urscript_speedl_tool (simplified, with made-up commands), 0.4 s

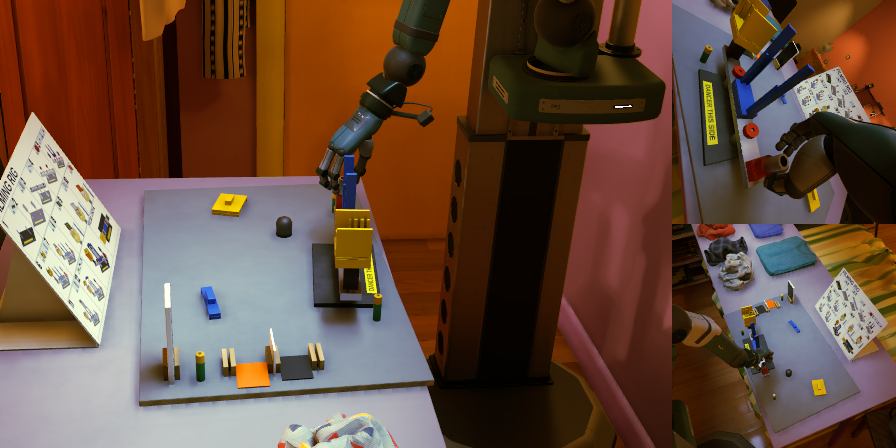R 42 751 1614, -10 99 13, -78 0 -63, 37, tips 15 21 124, 24 72 125, 7 73 125. Base. Camera 885, 2 46 89, 100 -4 0

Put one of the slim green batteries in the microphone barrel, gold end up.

speedl(in_tool([-0.002, 0.000, -0.011, 0.00, 0.00, 0.00]), a=5)
rq_move(159)
set_thumb([0.000, 0.000, 0.000])
set_index([0.000, 0.000, 0.000])
set_middle([0.000, -0.007, 0.000])
set_base([0.000, 0.000, 0.000])
